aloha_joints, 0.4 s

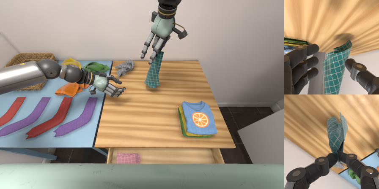R joints 132 14 -120 87 -70 32 25, 599 -78 1142, 18 0 -98, -71 69 -13, 0, tips 0 0 140, 23 90 139, 0 15 148, -23 89 139. L joints 84 64 -100 112 -30 16 -24, 533 124 950, 20 -76 -62, 96 26 -1, 44, tips 0 32 145, 23 -30 147, 0 -30 147, -23 -30 147. Torso joints 730. Base. Head 0 54. Camera 128 2 1446, 58 0 -82, 0 -100 0
[1.462, 1.111, -1.749, 1.953, -0.524, 0.273, -0.418, 0.35, 0.000, 0.032, 0.145, 0.023, -0.030, 0.147, 0.000, -0.030, 0.147, -0.023, -0.030, 0.147, 2.310, 0.243, -2.086, 1.525, -1.225, 0.557, 0.429, 0.00, 0.000, 0.000, 0.140, 0.023, 0.090, 0.139, 0.000, 0.015, 0.148, -0.023, 0.089, 0.139, 0.730, 0.000, 0.000, 0.000, 0.001, 0.950]

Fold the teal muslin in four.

[1.462, 1.111, -1.749, 1.952, -0.524, 0.273, -0.418, 0.35, 0.000, 0.032, 0.145, 0.023, -0.030, 0.147, 0.000, -0.030, 0.147, -0.023, -0.030, 0.146, 2.351, 0.299, -2.071, 1.609, -1.197, 0.576, 0.270, 0.00, 0.000, 0.002, 0.138, 0.023, 0.090, 0.139, 0.000, 0.010, 0.146, -0.023, 0.089, 0.139, 0.730, 0.000, 0.000, 0.000, 0.003, 0.950]
